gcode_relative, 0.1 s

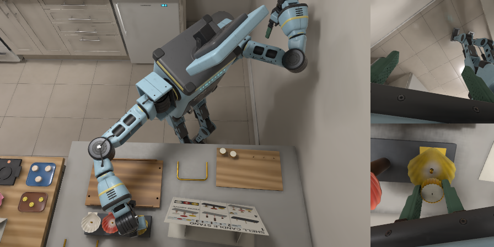R 342 -688 120, 0 0 -100, 49 87 -1, 35. L 130 477 374, -1 0 -100, 0 -100 0, 110. Base. Camera 591 -582 1378, -34 30 -89, 69 73 -2

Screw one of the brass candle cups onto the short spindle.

T1 G91 G1 X-2.2 Y1.2 Z-0.1 A0.0 B0.0 C0.0 S28.8
